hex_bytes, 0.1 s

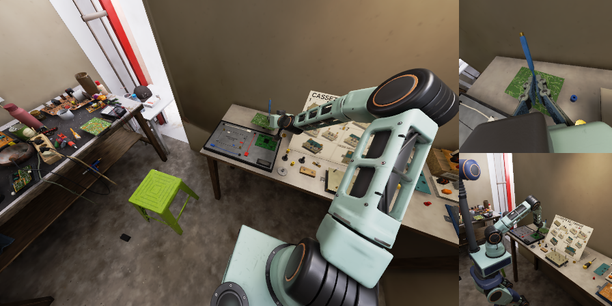R 237 591 700, -11 55 83, 99 1 12, 3. Base. Camera 1463, 0 80 60, 100 0 0

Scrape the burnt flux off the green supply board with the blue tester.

8237FE87B800800800FFF800800800
